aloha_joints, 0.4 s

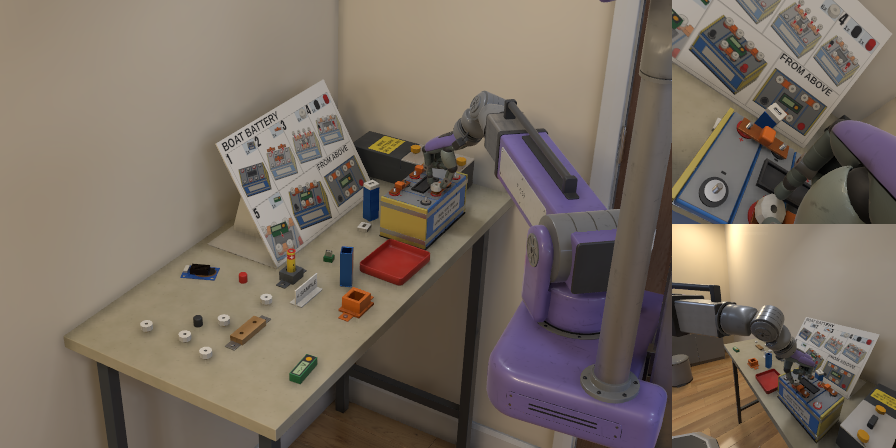R joints 55 89 87 27 -62 -47, 484 -477 137, 0 1 -100, 97 -25 0, 3, tips 14 31 121, 16 64 122, 7 33 78, -8 30 71, -17 31 63. Torso joints 697. Base. Camera -220 1504 1245, 37 -78 -50, -90 -44 0
[0.964, 1.554, 0.087, 0.464, -1.089, -0.826, 0.03, 0.014, 0.031, 0.121, 0.016, 0.064, 0.122, 0.007, 0.033, 0.078, -0.008, 0.030, 0.071, -0.017, 0.031, 0.063, 0.697, 0.000, 0.000, 0.000]

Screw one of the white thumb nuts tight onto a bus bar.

[0.794, 1.551, 0.054, -0.259, -0.942, 0.440, 0.00, 0.017, 0.038, 0.120, 0.017, 0.056, 0.121, 0.007, 0.033, 0.078, -0.008, 0.029, 0.070, -0.017, 0.031, 0.064, 0.697, 0.000, 0.000, 0.000]
